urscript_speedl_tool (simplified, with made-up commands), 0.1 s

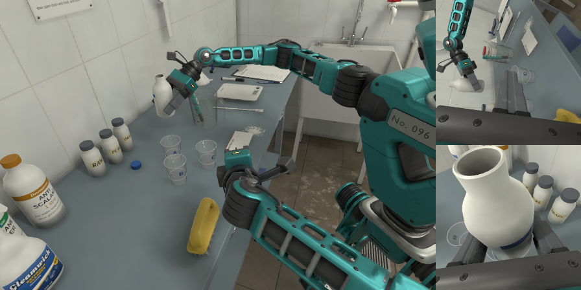R -205 384 751, -68 54 -50, -64 -8 77, 63. L 23 382 472, 1 30 95, 14 95 -30, 0. Camera 1469, -4 59 80, 100 7 0

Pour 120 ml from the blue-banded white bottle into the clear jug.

right: speedl(in_tool([-0.111, 0.163, -0.140, -0.28, -0.05, 0.00]), a=5)
right: rq_move(100)
left: speedl(in_tool([0.000, 0.000, 0.000, 0.00, 0.00, 0.00]), a=5)
left: rq_move(255)
